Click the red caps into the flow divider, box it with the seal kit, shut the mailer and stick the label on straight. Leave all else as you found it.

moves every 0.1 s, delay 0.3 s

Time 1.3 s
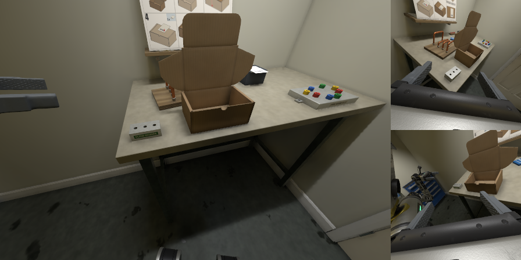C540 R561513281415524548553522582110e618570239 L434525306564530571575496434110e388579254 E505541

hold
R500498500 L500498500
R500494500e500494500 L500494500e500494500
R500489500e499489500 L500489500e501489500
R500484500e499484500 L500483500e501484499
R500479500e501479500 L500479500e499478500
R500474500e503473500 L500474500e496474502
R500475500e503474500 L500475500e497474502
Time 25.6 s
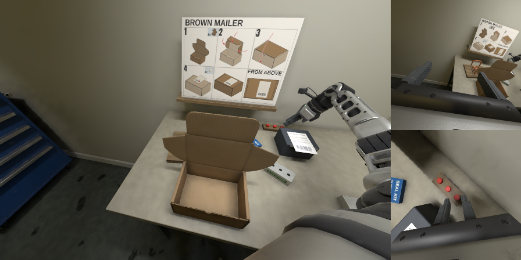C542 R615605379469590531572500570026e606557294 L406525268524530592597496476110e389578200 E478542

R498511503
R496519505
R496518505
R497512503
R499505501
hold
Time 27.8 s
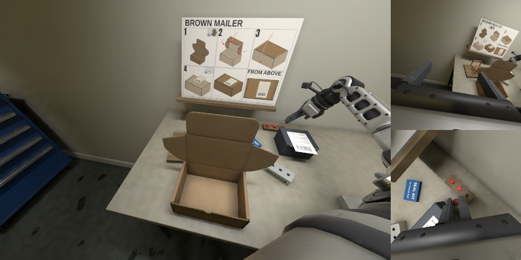C542 R608594371467588533572501569015e614556281 L406525268524530592597496476110e389578200 E478542

R477498454
R478505453
R478510453
R479515453499499500500
R480518454499499499500
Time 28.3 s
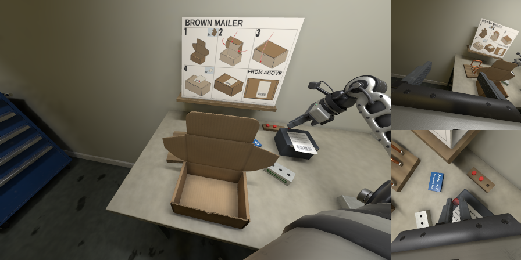C542 R596588349467588534573501569015e613570262 L406525268524530592597496476110e389578200 E478542

R480520455499499499500
R481522456499499499500
R483521465499499499500
R486518478499499498500e485509477
R491512490
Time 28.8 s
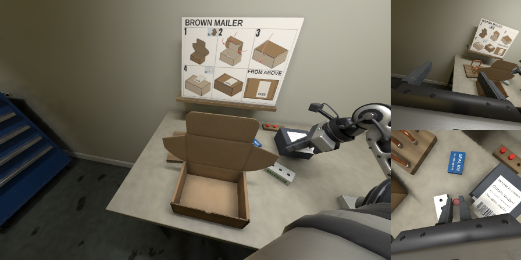C542 R585597324468589533572500569015e605581239 L406525268524530592597496476110e389578200 E478542

R496505497
hold
hold
R490503509
R482505517
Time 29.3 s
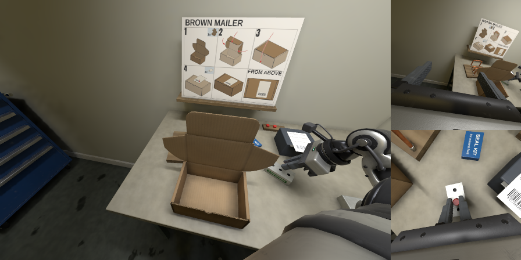C542 R580603316469590532571500570015e600583233 L406525268524530592597496476110e389578200 E478542

R485505515
R493504508
R498505502
R499507500
R500509500
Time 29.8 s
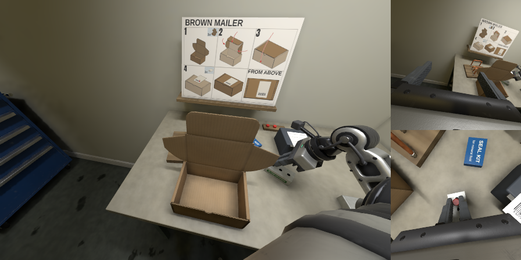C542 R574605321470590531571500570015e602584238 L406525268524530592597496476110e389578200 E478542

R501509500
R500511499
R501511498
R502516498
R502520497
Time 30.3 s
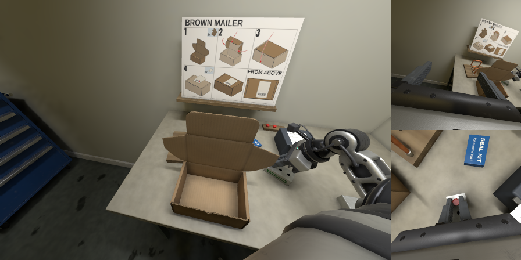C542 R574609322469590532571499570015e600585237 L406525268524530592597496476110e389578200 E478542

R502519497
hold
hold
R501509498
R500502499496500499510
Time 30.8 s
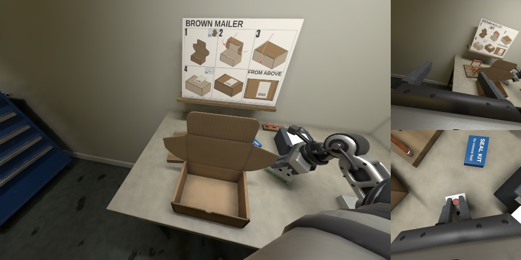C541 R575610322468588535571498570015e600585236 L406525268524530592597496476110e389579201 E478542

R499500500
hold
hold
R501498499
R505489496
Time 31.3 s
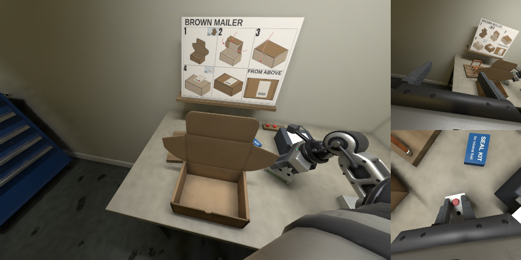C542 R574609321469590532571500570025e600585237 L406525268524530592597496476110e388578200 E478542

R509479495
R513472509500501499500
R517470527501502500500
R520473541
R521479546500501500500
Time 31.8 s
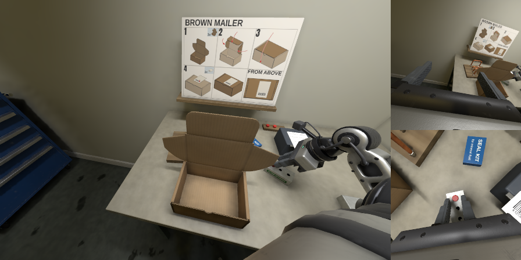C542 R577602322470590532572500570025e603582240 L406525268524530592597496476110e389578201 E478542

R522484548
R523488549
R523492549
R524496549
R524502549e502474536
